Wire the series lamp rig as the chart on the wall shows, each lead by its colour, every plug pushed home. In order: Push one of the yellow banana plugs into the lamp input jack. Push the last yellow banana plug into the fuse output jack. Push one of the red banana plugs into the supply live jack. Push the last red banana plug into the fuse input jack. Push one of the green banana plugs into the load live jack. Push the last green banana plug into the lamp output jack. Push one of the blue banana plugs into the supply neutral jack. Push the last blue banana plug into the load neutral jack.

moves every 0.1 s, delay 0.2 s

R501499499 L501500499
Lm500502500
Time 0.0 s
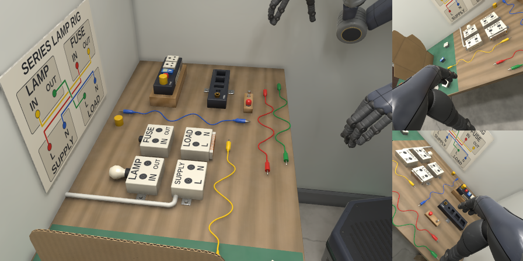C540 R573604499500600500401500489096t515488623i521606624m504606625r487607622l472604602e630619524 L591618386500600500599500511096t515512623i521394624m504394625r487393622l472396602e650608440

Li498500500m500519499r500511501l500502501
Li496500500m500544485r500542494l502524507
Li495500500m501556462r502564467l506554496
Lm502543456r503553448l507562468
Li498500500m502519467r502525453l504539454
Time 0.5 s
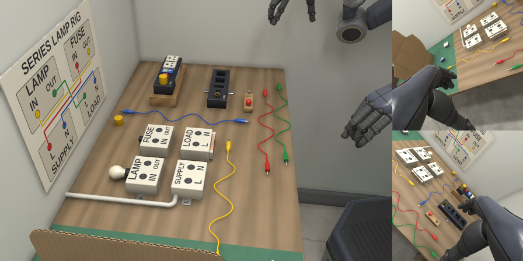C540 R573604499500600500401500489096t515488623i521606624m504606625r487607622l472604602e630619524 L591618386500600500599500511081t515512623i518394624m504437611r488435615l474421609e650608440

Ll502513464
Lm501501493r500500492
Lm500500496r500500497
Rm500498500 Ll501500498
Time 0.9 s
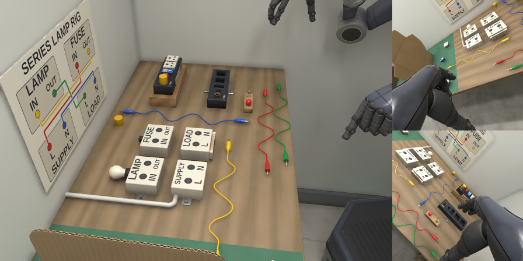C540 R573604499500600500401500489096t515488623i521606624m504606625r487607622l472604602e630619524 L591618386500600500599500511072t515512623i516395624m506456578r490460569l478461564e650608440

Ri498500500m500481499r500489501l500498501
Ri496500500m500456485r500458494l502476507 Ll500500498
Ri495500500m502444462r502436467l506446496 Ll500500498
Rm502457456r503447447l507438468
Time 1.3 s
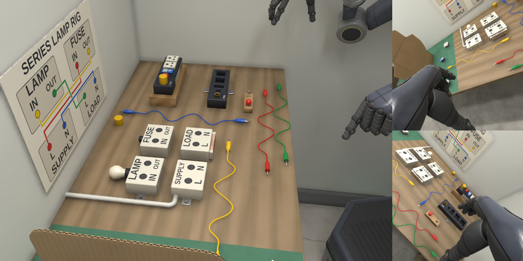C540 R573604499500600500401500489096t515488623i520606624m504595625r487600622l472603603e630619524 L591618386500600500599500511072t515512623i516395624m506456575r490460566l479461562e650608440

Ri498500500m502481467r502475452l504461454
Rm501495486l502487462 Ll500500499
Rm500498493l500501484
Rm500500495l501500495
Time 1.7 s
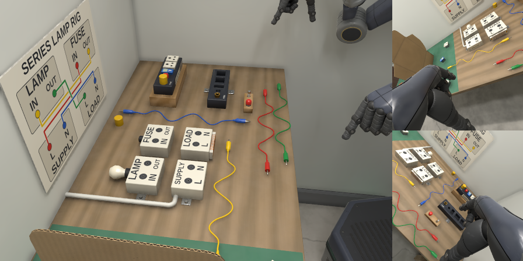C540 R573604499500600500401500489071t515488623i516604624m506544580r490540570l478538570e630619524 L591618386500600500599500511072t515512623i516395624m506456575r490460566l479461560e650608440

Rr500500499 B502502499
Rl501500498 B509507495
B518515489
Rl500500499 B527522484
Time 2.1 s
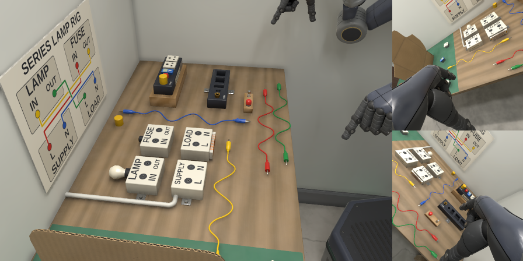C540 R573604499500600500401500489072t515488623i516605624m506544574r490540567l479539561e630619524 L591617386500600500599500511072t515512623i516395624m506456575r490460566l478461560e650608440

B534528480
B540533477
B545536473
B549539471
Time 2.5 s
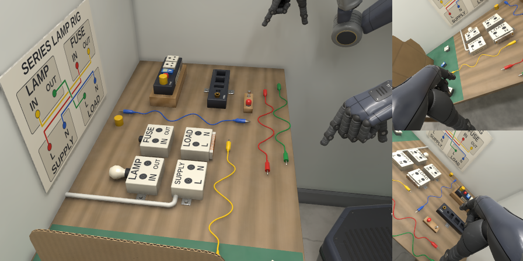C540 R565604494500600500400500494072t515488623i516605624m506544574r490540566l478539560e623619517 L577618380500600500600500506072t515512623i516395624m506456575r490460566l478461560e640608432

B551540470
B552541470
B551540470
B547538472
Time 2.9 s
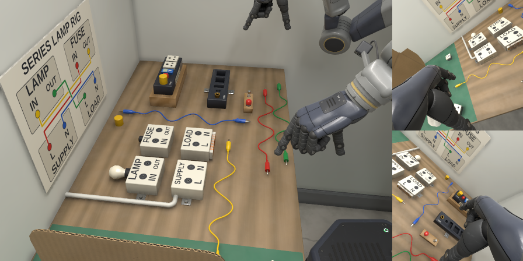C540 R550604487500600500400500503072t515488623i516605624m506544574r490540566l478539560e611619505 L552618372500600500600500497072t515512623i516395624m506456575r490460566l478461560e620608419

B542534475
B537529479
B530524482
B522518487
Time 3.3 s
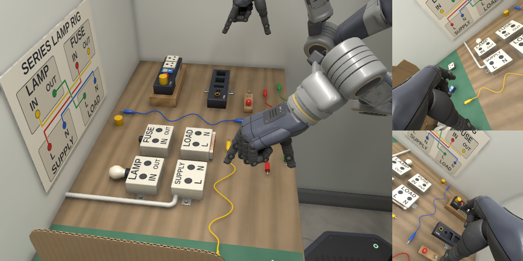C540 R535604481500600500401500511072t515488623i516605624m506544574r490540566l478539560e598619494 L528618366501600500599499489072t515512623i516395624m506456575r490460566l478461560e599608407

B513511492
hold
hold
L503498501
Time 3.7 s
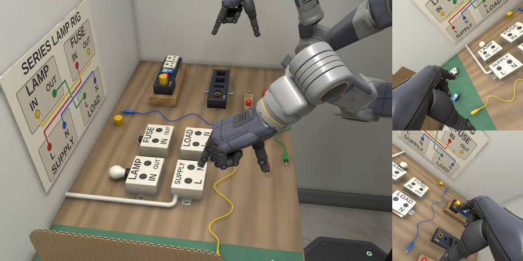C540 R529604479500600500401500515072t515488623i516605624m506544574r490540566l478539560e590619489 L517618365501600500599499485072t515512623i516395624m506456575r490460566l478461560e588608402

hold
hold
hold
hold
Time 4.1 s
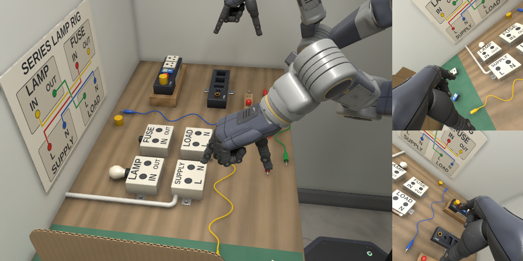C540 R530604480500600500401500515072t515488623i516605624m506544574r490540566l478539560e591619489 L519617366500600500599500485072t515512623i516395624m506456575r490460566l478461560e589608403

hold
R502499499
L500499499
L498497498501500501500
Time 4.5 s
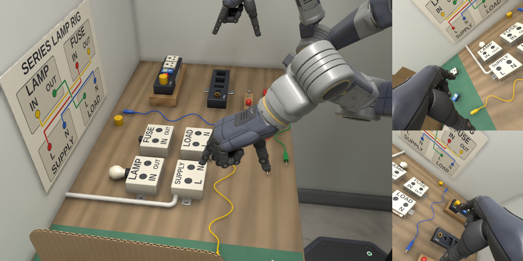C540 R530604480500600500401500515072t515488623i516605624m506544574r490540566l478539560e591619489 L518618365500600500599500485072t515512623i516395624m506456575r490460566l478461560e588608402

L495493498502499503500e495502497
L491489499502499506500e494505494
L488484499503500508500e490506492
L485479499504500509500e486506489
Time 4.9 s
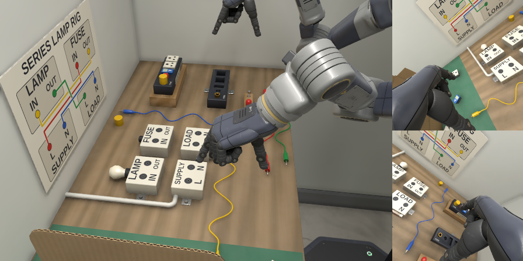C540 R530604480500600500401500515072t515488623i516605624m506544574r490540566l478539560e591619489 L516616365497600501599503486072t515512623i516395624m506456575r490460566l478461560e587608402

L483476500505500510500e484507487
L482472500505501512500e482508484
L482469501506502513500e480509481
L484467503506503514500e481510478
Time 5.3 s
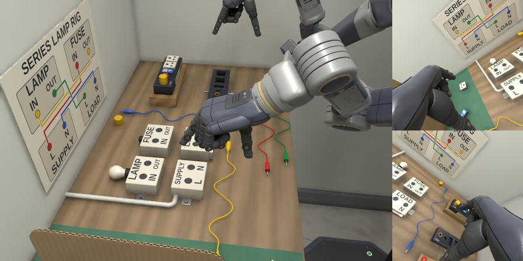C540 R530604480500600500401500515072t515488623i516605624m506544574r490540566l478539560e591619489 L508606366483598507598518487072t515512623i516395624m506456575r490460566l478461560e582611397

L486466505506504514500e481511475
L489467508506506513500e480511471
L493470511505508511500e481512468
L496473513505510510500e482512465
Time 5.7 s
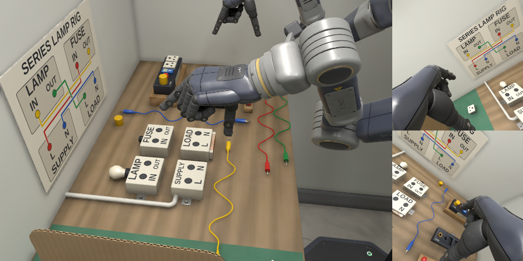C540 R530604480500600500401500515072t515488623i516605624m506544574r490540566l478539560e591619489 L500591368464592517591538484072t515512623i516394624m506456575r490460566l478461560e573615388

L500478514504511508500e484511462
L503483514503512506500e486510460
L506487513501512505500e488509458
L507489510500511504500e489507457
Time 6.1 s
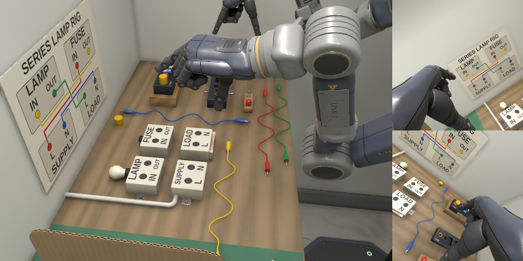C540 R530604480500600500401500515072t515488623i516605624m506544574r490540566l478539560e591619489 L499580375456586528582551473072t515512623i516394624m506456575r490460566l478461560e565619373

L506491506499509505500e491504456
L505491501497507506500e492501456
L504491497495506506500e493498455
L502491495494505507500e494495454
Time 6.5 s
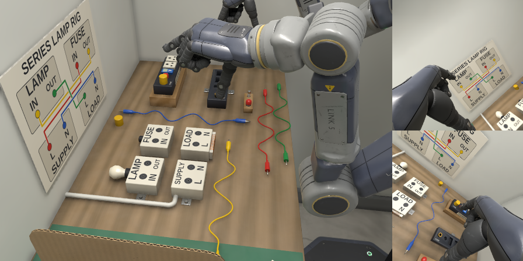C540 R530604480500600500401500515072t515488623i516605624m506544574r490540566l478539560e591619489 L501576379455583533574555461072t515512623i516394624m506456575r490460566l478461560e560622355

L502495493493504507500e498495453
L502501491492503505500e502494453
L502506490492503503500e506493454
L503512490493503501500e510493454
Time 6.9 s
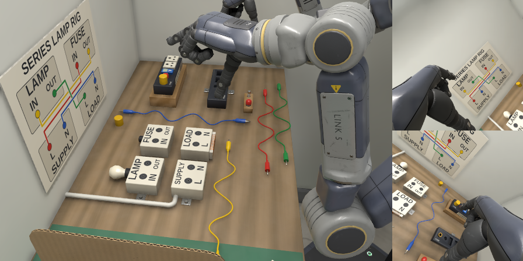C540 R530604479500600500401500515072t515488623i516605624m506544574r490540566l478539560e591619489 L501574377449582527565557450072t515512623i516394624m506456575r490460566l478461560e557620335

L504517489493502499500e513493456
L505522488493502497500e516492458
L506525487494502495500e519492461
L507528485496501493500e521492464
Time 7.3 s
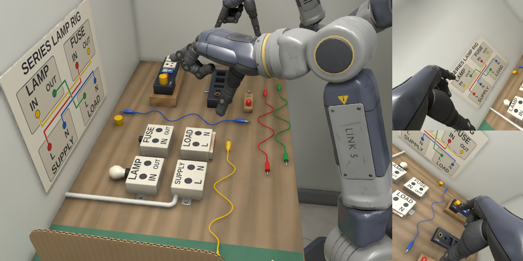C540 R530604479500600500401500515072t515488623i516605624m506544574r490540566l478539560e591619489 L502580372450584519563551442072t515512623i516394624m506456575r490460566l478461560e561617315

L508529485497501492500e522492467
L509529485497500491500e523493471
L510529484498499491500e523492475
L511528485499499491500e523493477
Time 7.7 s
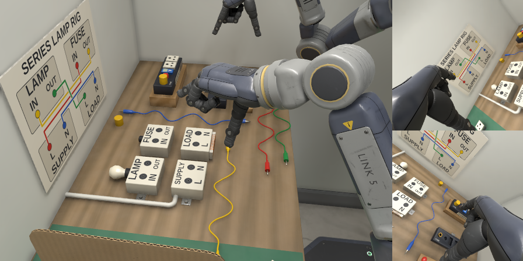C540 R530604479500600500401500515072t515488623i516605624m506544574r490540566l478539560e591619489 L506595365461591514568539438072t515512623i516394624m506456575r490460566l478461560e573613295

L512526486500499491500e522494480
L511523487500499492500e520494484
L511520488500499493500e518494487
L510518490500498493500e516495489
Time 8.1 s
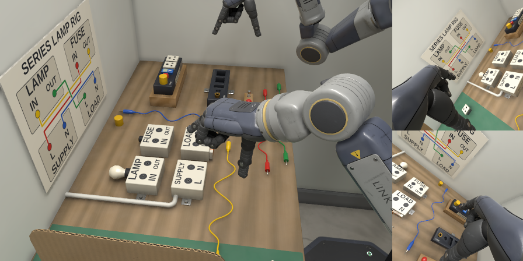C540 R530604479500600500401500515072t515488623i516605624m506544574r490540566l478539560e591619489 L510605359472595513573530438072t515512623i516394624m506456575r490460566l478461560e580611288

L509515492501498494500e513496491
L508511493501499495500e511497493
L506508495501499497500e507498497
L504505497500499498500e504498498
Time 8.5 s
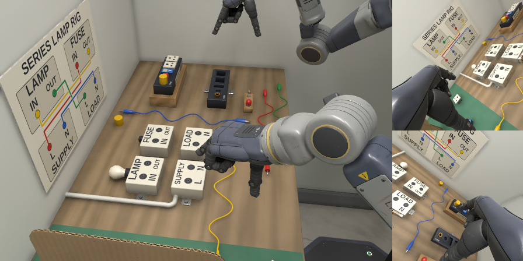C540 R530604479500600500401500515072t515488623i516605624m506544574r490540566l478539560e591619489 L514613355480597513577523440072t515512623i516394624m506456575r490460566l478461560e588609283

hold
hold
hold
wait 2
L502498500
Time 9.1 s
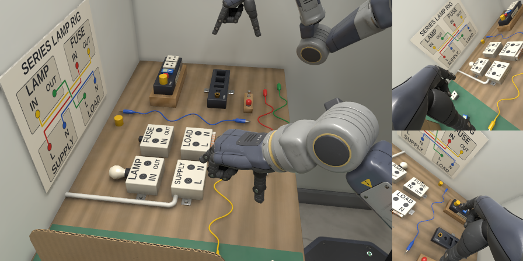C540 R530604479500600500401500515072t515488623i516605624m506544574r490540566l478539560e591619489 L515615354483598513578521441072t515512623i516394624m506456575r490460566l478461560e591609282

hold
hold
R500504490t500502500i500499500e502501501 L495504501t500498500i500501500
R498510478t500510501i499491501e504503501 L489508502500501501500t500490501i500509501
R497516467498500500500t500512501i499489501e505504501 L486510503499502501500t500488501i500511501
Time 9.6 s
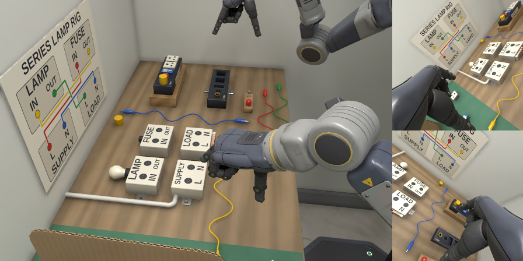C540 R530604479500600500401500515072t515488623i516605624m506544574r490540566l478539560e591619489 L515615354483598513578521441072t515512623i516395624m506456575r490460566l478461560e590609282

R495520459497500501500t500513499i500485496e503508493 L485510503498503502500t500487499i499515496
R495523453495500501500t500512493i500486490e501514483 L482512505498504503500t500488494i499514490
R495525449493500501500t500513486i501485483 L479515505497505503500t500487486i500515483
R494526448492500501500t501512484i501489486 L477517506496507504500t500488484i501512486
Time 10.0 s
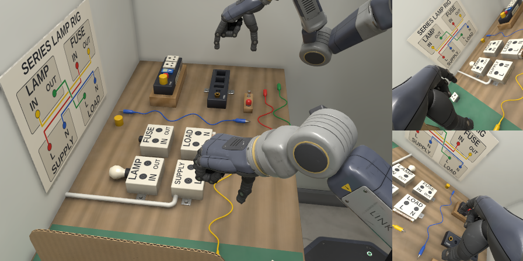C540 R528610466500600498401500515054t515500624i515593625m506544574r490540566l478539560e592621489 L510619355482598512576521439054t515500624i515407624m506456575r490460566l478461560e587609283

R494526448492500501500t501511488i501490492 L475517506496508505500t501489488i502510492
R494527447492500502500t501513494i501490498 L473518506496509506500t501487494i501510498
R494527447491501502500i501495500 L473519506495510507500t501490498i500505500e485499508
R494526448491501502500t500504499i500495500 L473520507495510507500t501496499i501504500e485498508
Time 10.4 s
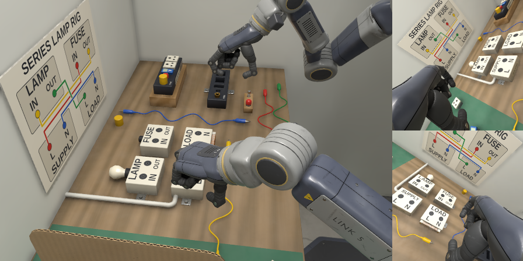C540 R525622443499599487401501515029t516516608i516576608m506544574r490540566l478539560e593629478 L499626358478597509568522430029t516484608i516425608m506456575r490460566l478461560e582610287

R494526448491500502500i500498500 L473519507496510507500i500502500
R494527448491500502500t500499500 L472519506496510508500
R494527448491500502500t501501500 L472519506496509508500t500498500
R495527448492500502500t500501500i500497499 L473519506497509508500t500496499i501505498m500500499r500500499l501500499
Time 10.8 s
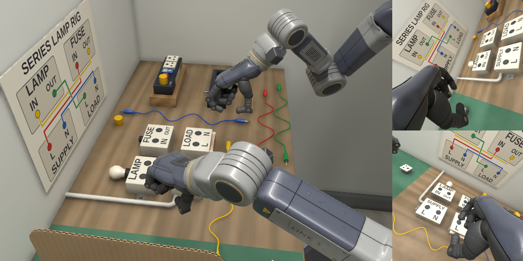C540 R521633419496597474401500515017t516524606i517569608m506544574r490540566l478539560e596634467 L486635360470595506554523419018t517476606i517431607m506456575r490460566l478461560e575609291

R494527448492501501500t501507498i502491497m500500498r500501498l501500498 L473519507497510508500t500498500i500501500l501500500
R494527449491501501500t500502500i500498500m500499500r500500499l500500499 L475518506497509507500t500496499i501505499m500500499l501500499
R494527449491500502500t500500501i499503501m500500501r500501500 L476517506498508506500t500500501i500498501m500500501l500500501
R494526450493500502500r500500501l500500501 L478515505498507506500m500500501
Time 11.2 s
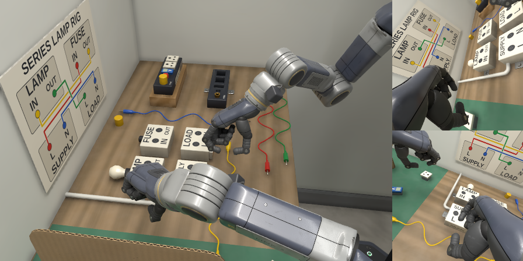C540 R518645396495593463401501516014t517525606i518565607m506544573r490540566l479539560e596637459 L473644363460592507539524411014t517474606i518434607m506456574r490460566l479461559e568611298

R493525452494501502500e485494484 L481513505498505505500t500502501i499497501
R494524457495501501500i500501500e484493484 L484511504499503503500
R495522464497500501500e486493484 L487509504499502502500
R496518475 L489507503
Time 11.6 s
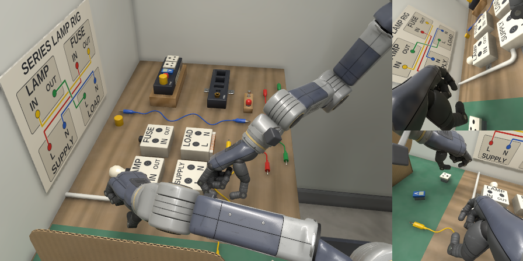C540 R515657373493588453401500516015t517526607i517568608m506544574r490540566l478539559e592636452 L463651365454588508528524407014t517474607i518433608m506456575r490460566l479461560e562612306

R497515485 L491505503500501501500
R499508494 L496502502
L500500501
hold
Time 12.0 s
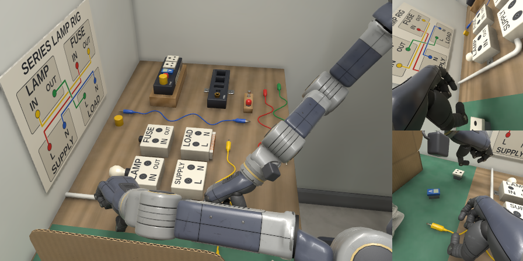C540 R513667360492587451401500516015t517526607i517568608m506544574r490540566l478539560e588634446 L457655367453588509525524406015t517474607i517432608m506456575r490460566l479461560e557611312

hold
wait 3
R501499502
hold
R501499501
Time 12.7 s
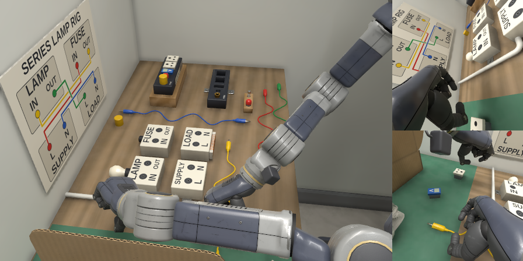C540 R513667360492587451401500516015t517526607i517568608m506544574r490540566l478539560e588634446 L457655366453588509525524406015t517474607i517432608m506456575r490460566l479461560e558611312

hold
hold
R500503492
R498508482
R497513478
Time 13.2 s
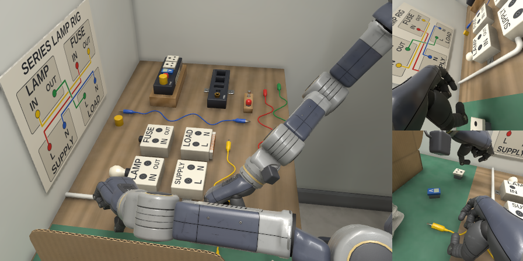C540 R513667360492587451401500516015t517526607i517568608m506544574r490540566l478539560e588634446 L457655366453588509525524406015t517474607i517432608m506456575r490460566l479461560e558611312

R497517479
R498517486
R500514494
R501507499
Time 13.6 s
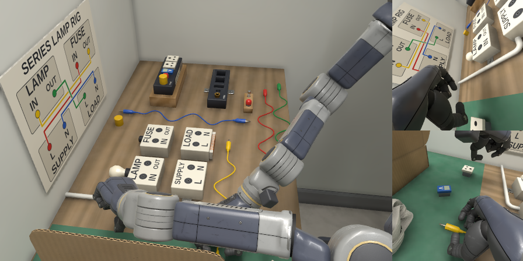C540 R511674351492587451401500516015t517526607i517568608m506544574r490540566l478539560e585631439 L457655366453588509525524406015t517474607i517432608m506456575r490460566l479461560e558611312

hold
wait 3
R501500501t500504500i500496500
R501502501t500505500i500495500
R501503501
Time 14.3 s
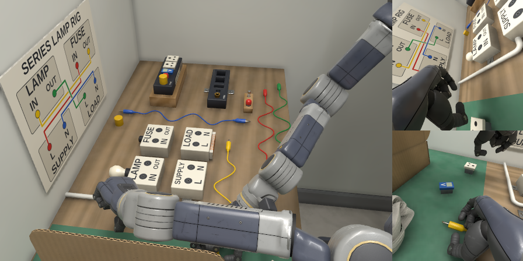C540 R511677350492587451401500516015t517526607i517568608m506544574r490540566l478539560e584631438 L457655366453588509525524406015t517474607i517432608m506456575r490460566l479461560e558611312

R501502501i501495500
Ri500495500
Rt500502500i500495500 L501499501
Rt500503500i501495500
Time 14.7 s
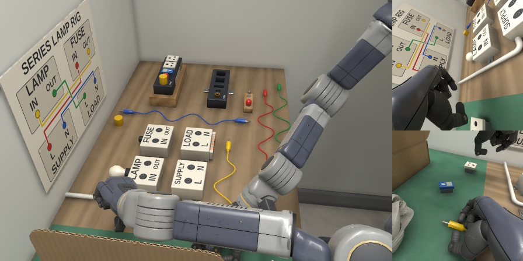C540 R511677350492587451401500516008t517530606i518563608m506544574r490540566l478539560e584631437 L457655366453588509525524406015t517474607i517432608m506456575r490460566l479461560e558611312

Rt500504500i501495500
Ri501495500
Rt500502498i500497498
Rt501509495i502491494m500500497r500500497l501500498
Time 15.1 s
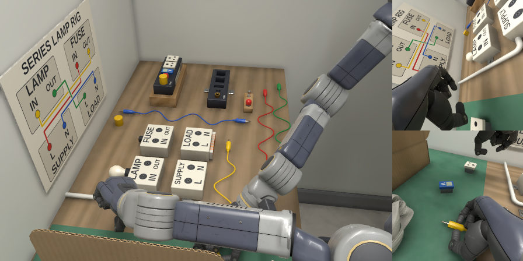C540 R511677350492587451401500516004t518532607i519558608m506544574r490540566l478539560e584631437 L457655366453588509525524406015t517474607i517432608m506456575r490460566l479461560e557611312

R501498501t502516491i503486490
R501490501t502517491i503485490m500500497r500500497l501500497
R502480501t501514494i502487493m500500497r500500497l501500497
R505467503t501509497i502491496m500500497r500500497
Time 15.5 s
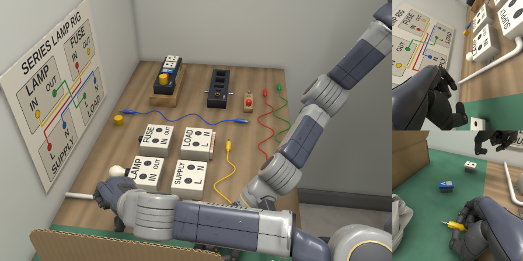C540 R511677350492587451401500516001t518534605i519557607m506544572r490540564l479539558e584631438 L457655366453588509525524406015t517474607i517432608m506456575r490460566l479461560e558611312

R509456505t500507497i501492497m500500497r500500497l501500498
R513446507t501508496i502491496m500500497r500500497l500500498
R517439508t501511495i502489494m500500497l500500498e492495506
R518435509t501512493i502487492m500500497r500501497l500500498e488491503
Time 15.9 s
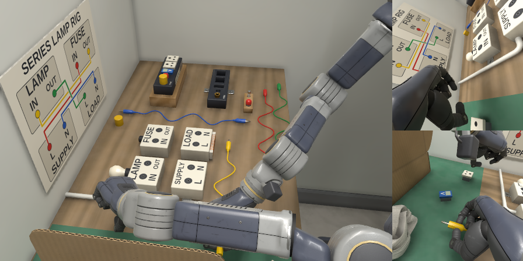C540 R513664351492587451401500516001t518534606i519557608m506544569r490540561l479539555e584631439 L457655366453588509525524406015t517474607i517432608m506456575r490460566l479461560e558611312

R519435509t502514492i502486491m500500497l500501498e486489499
R520436509t502516490i501484489e483486496
R520435509t503518489i499484489m500501498r500501499e480481493
R519435510500499500500l500501499e478477490
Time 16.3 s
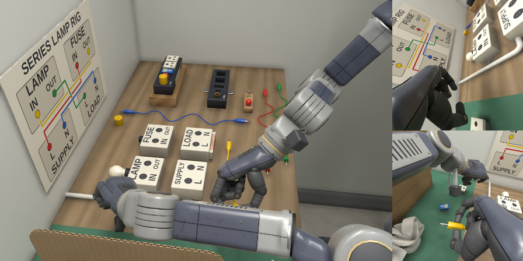C540 R520637354492587451401500516001t517534606i523556608m506544565r490540558l479539553e580628440 L457655366453588509525524406015t517474607i517432608m506456575r490460566l479461560e558611312

R518436513502498500500r500501499e475472489
R513439518507493499500t503517490r499501499l500501499e471464491
R506448523513487498500
R493482523518483499500
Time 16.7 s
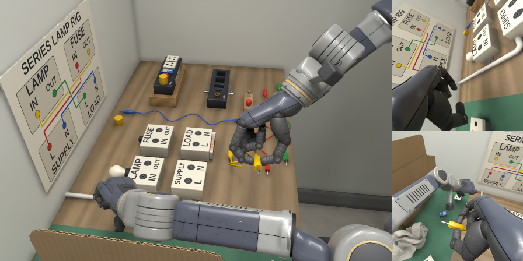C540 R528610359492587451401499515001t517534606i519556608m506545563r490541557l478541551e571619437 L457655366453588509525524406015t517474607i517432608m506456575r490460566l479461560e558611312

R481517520520480501500t503516491i502485491r500501499
R475533517521479502500t503514492i502487492m500500499l500501500
R473533516521479504500t503515491i502486491
R471531516520480506500t503517490i503484490
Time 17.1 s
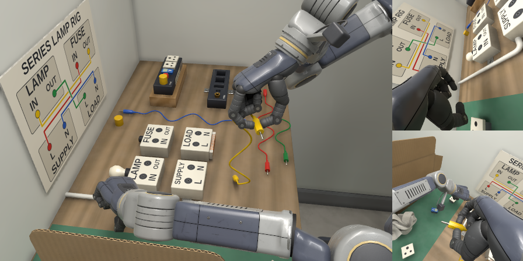C540 R526602369502596473400499491001t517534606i519556608m506545563r490542556l478541551e563608439 L457655366453588509525524406015t517474607i517432608m506456575r490460566l479461560e557611312

R470529517519480507500
R470527518519479509500
R469526518519479511500e499497517
R468525519518480512500e500498518
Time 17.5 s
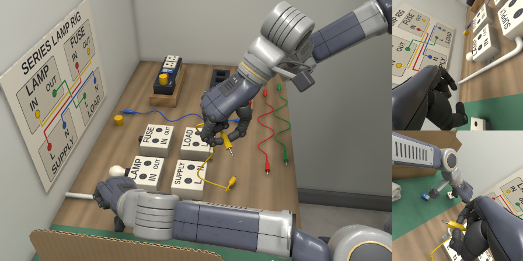C540 R512616377498600504408500461001t518534606i519556608m506545562r490543556l478542551e562607446 L457655366453588509525524406015t517474607i517432608m506456575r490460566l479461560e558611311

R468524519516480514500e502501518
R468523520515479515500
R467522521514479516500
R467522521513479517500
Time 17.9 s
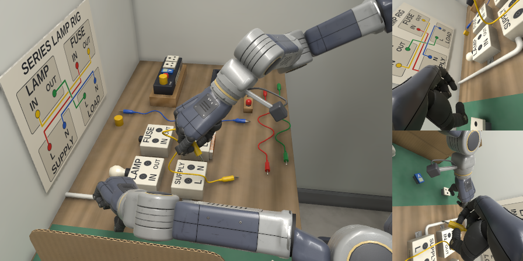C540 R497627386476593528424500435001t518534606i519556608m506545562r490543556l478542551e562606454 L457655366453588509525524406015t517474607i517432608m506456575r490460566l479461560e558611311

R467523521512479518500
R464527523510480518500
R462530525508482517500
R465533523505487513500
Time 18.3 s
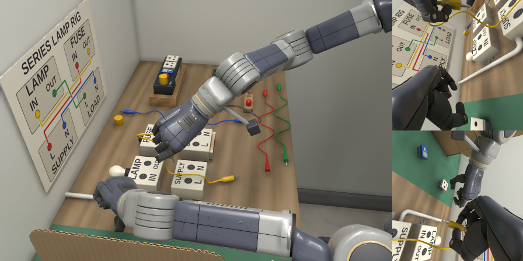C540 R481637395446577533449500414001t518534606i519556608m506545562r490543556l478542551e566610462 L457655366453588509525524406015t517474607i517432608m506456575r490460566l479461560e558611311

R472535517502492508500
R485531509t502518490i504482489
R496524503
R501513500t502517490i504484490
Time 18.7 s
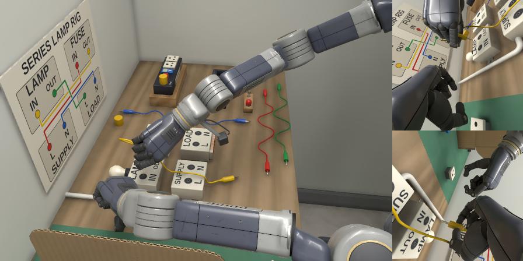C540 R465651404426562527467501406001t518534606i519556608m506545562r490543556l478542551e568611466 L457655367453588509525524406015t517474607i517432608m506456575r490460566l479461560e558611311

Rt501513493i502488493
Rt501509496i502491496r500501499
R502500500i501491495r500501500
hold
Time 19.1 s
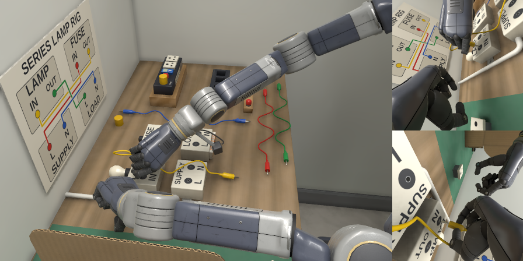C540 R463658405426562526467500406001t518534606i519556608m506545562r490543556l478542551e569613464 L457655366453588509525524406015t517474607i517432608m506456575r490460566l479461560e558611311

hold
hold
hold
hold
